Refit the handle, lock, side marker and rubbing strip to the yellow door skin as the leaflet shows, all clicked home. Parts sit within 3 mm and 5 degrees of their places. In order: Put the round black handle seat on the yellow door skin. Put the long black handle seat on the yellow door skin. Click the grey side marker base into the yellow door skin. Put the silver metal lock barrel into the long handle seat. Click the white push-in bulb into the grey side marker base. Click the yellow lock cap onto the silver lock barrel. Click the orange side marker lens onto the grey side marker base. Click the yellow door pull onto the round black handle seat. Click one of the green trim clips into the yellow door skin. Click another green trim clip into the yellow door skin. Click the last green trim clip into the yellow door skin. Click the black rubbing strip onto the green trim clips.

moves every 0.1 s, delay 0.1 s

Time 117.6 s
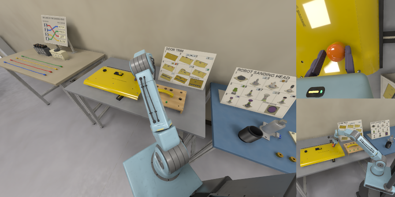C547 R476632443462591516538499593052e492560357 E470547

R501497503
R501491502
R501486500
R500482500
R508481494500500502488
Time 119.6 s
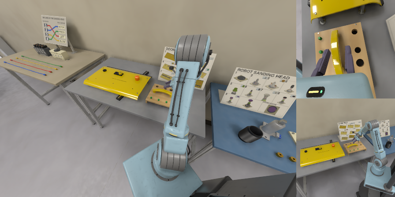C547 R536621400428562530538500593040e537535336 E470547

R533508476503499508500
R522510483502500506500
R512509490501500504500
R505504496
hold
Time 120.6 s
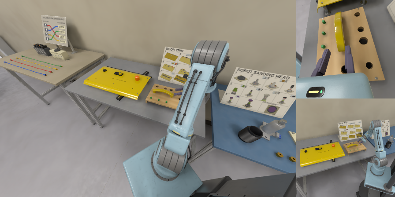C547 R551627389420551532537500593040e551539337 E470547

R490521503
R492514501
R495507499
R498501498
hold
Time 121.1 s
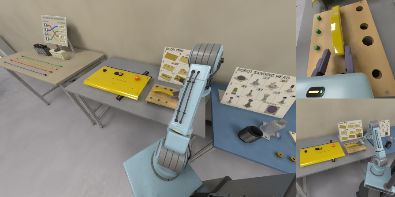C547 R547635390420551532537499593040e552543342 E470547

hold
R500500500500500500474
hold
hold
hold
hold
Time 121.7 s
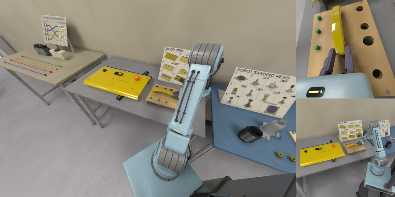C547 R547635389420551532537499593026e552542342 E470547

hold
hold
hold
R500494500
R500488500
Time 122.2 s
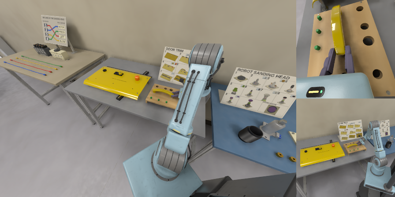C547 R547635389420551532537499593025e552542342 E470547

R499481499
R498477501
R489474506500500501500
R478476514
R467480520
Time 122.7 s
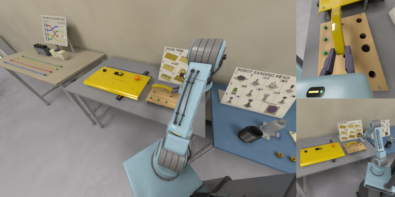C547 R543623391420550532537500593025e547537336 E470547

R460484524
R457488525
R457490526
R456491527
R456493527
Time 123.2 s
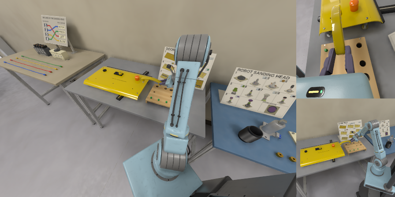C547 R521616405420550532537500593025e535534336 E470547

R456494526
R456495526
R455496527
R456497527
R455497527
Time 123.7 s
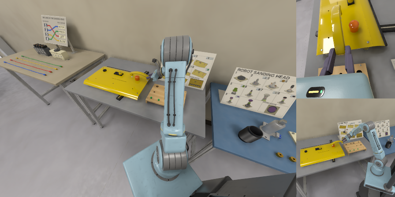C547 R500613418420550532537500593025e523536340 E470547

R456497526500501500500
R456498527
R456499528
R457500527
R456500527
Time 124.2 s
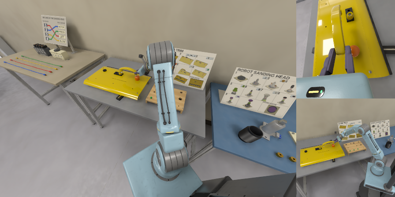C547 R473612434420551532537500593025e511543347 E470547

R456501527
R456501528
R456502528
R457504528
R457506528
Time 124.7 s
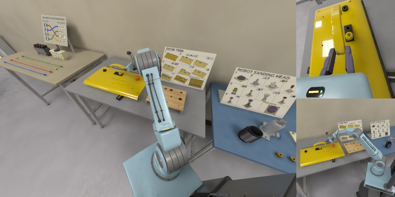C547 R449612448420551532537500593025e498555355 E470547

R458507527
R461509526
R465512524
R474514518
R484515512
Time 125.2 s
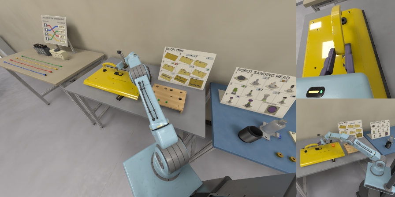C547 R429616460420551532537500593025e487577366 E470547

R494510506
hold
hold
hold
hold
hold
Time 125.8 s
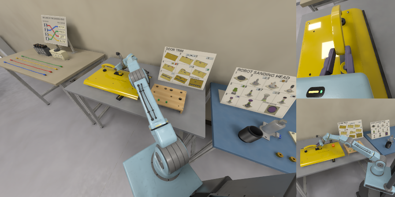C547 R424621463420551532537499593025e486585369 E470547

R499504501
R498508501
R499510501
R500509500
R501509500
R500510500
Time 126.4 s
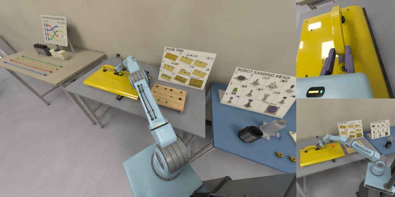C547 R424625464420551532537499593025e486587369 E470547

R500510500
R500509500
hold
hold
R500500500
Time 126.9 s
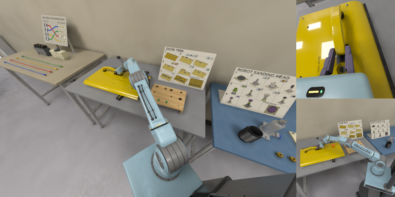C547 R424629464420550532537499593025e485588370 E470547

hold
hold
R500500501500500500511
hold
hold
R500500499
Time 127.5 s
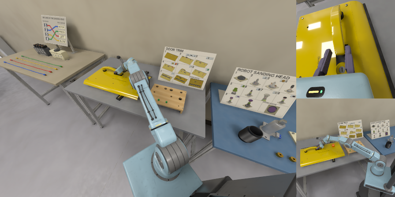C547 R424629464420551532537499593036e486588370 E470547

R500500500
R501500503
R504497503
R507490499
R508483496
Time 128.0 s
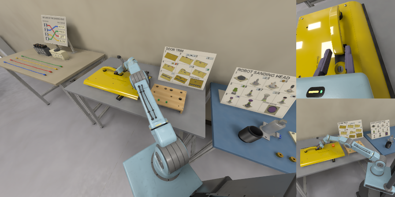C547 R425628465420551532537499593036e486589370 E470547

R509480495
R501479498500503500464
R485478502500510501500
R469483505501515502500
R460489508502517503500
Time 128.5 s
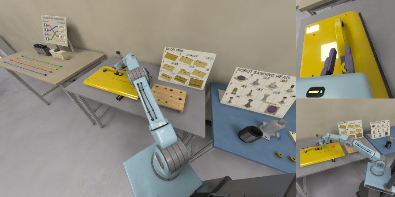C547 R423617464423550540546499589018e485580366 E470547

R459498509502517503500
R464506509501515502500
R476510506501510501500
R488513503501505501500
R497514501
